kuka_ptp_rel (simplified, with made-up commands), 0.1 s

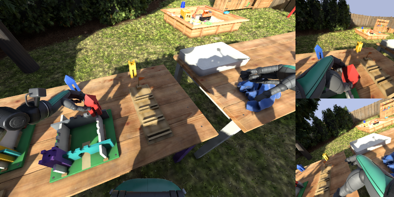R joints -36 57 56 123 109 -55 28, 416 -337 300, 14 81 -57, 98 -18 -1, 96, tips 15 -12 123, 21 106 124, 4 106 125, -13 107 122, -28 104 102. L joints -21 47 20 131 56 -47 51, 447 265 159, 24 -63 -74, -94 -33 -3, 39, tips 18 -19 125, 21 -73 126, 4 -72 125, -13 -86 122, -27 -88 109. Torso joints 225. Base. Head 0 41. Camera 146 0 550, 64 0 -77, 0 -100 0

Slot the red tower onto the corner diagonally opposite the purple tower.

L: PTP_REL {A1 -0.19, A2 -0.35, A3 -0.71, A4 -0.69, A5 -0.29, A6 0.91, A7 -0.69}
L: GRIP(23.9)
